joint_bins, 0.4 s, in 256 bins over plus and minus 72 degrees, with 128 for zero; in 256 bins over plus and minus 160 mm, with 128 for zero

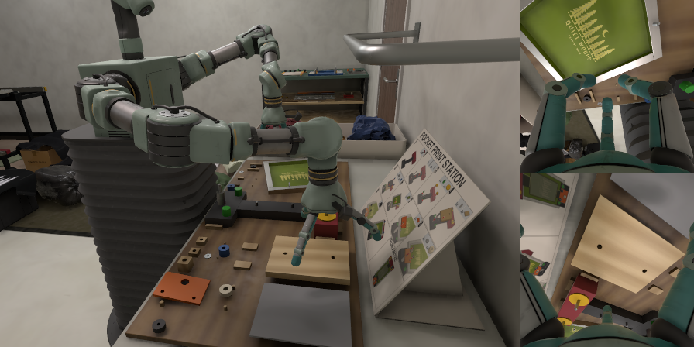R joints 84 39 -92 69 -123 96 1, 613 -314 87, 5 0 -100, -100 0 -5, 142, tips 0 -108 127, 95 55 130, -94 54 129. L joints 115 36 -126 122 -104 74 -13, 416 178 141, 0 0 -100, 34 -94 0, 39, tips 0 27 147, 24 -14 146, -24 -14 146. Torso joints 328. Base. Camera 623 -947 521, -21 90 -39, 98 21 -6

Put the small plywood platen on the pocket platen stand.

126 127 128 127 128 126 129 255 128 134 133 118 122 135 136 123 135 128 128 128 128 128 128 128 69 128 128 128 128 128 128 128 128 128 128 128 128 128
